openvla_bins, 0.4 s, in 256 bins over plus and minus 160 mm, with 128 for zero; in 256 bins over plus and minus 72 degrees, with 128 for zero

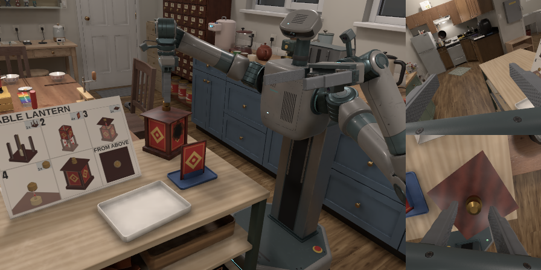R -145 -151 1252, -5 91 42, -22 -41 88, 55. L 188 -120 708, -91 20 -37, -41 -22 89, 128. Base. Camera 626, 4 -91 -42

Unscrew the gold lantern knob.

128 137 132 128 128 128 111 128 128 128 128 128 128 255 128 128 128
